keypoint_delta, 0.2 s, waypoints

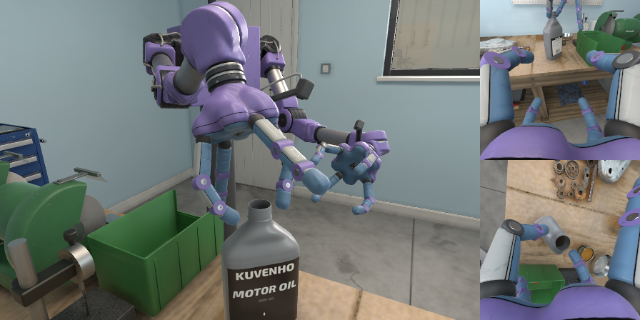R 19 203 402, 22 90 -39, -87 0 -49, 64, tips 0 -42 179, 144 0 159, 0 41 179, -143 0 160. L 234 303 703, -63 16 -76, -61 -70 37, 135, tips 0 78 179, 77 0 179, 0 -77 179, -78 0 179. Camera 421, -1 31 95, 100 3 0

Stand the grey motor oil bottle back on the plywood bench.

R497484506512500509486500494t500493500i502500498m500508500r496500496 L500500500497497502503503498t500500500i500500500m500500500
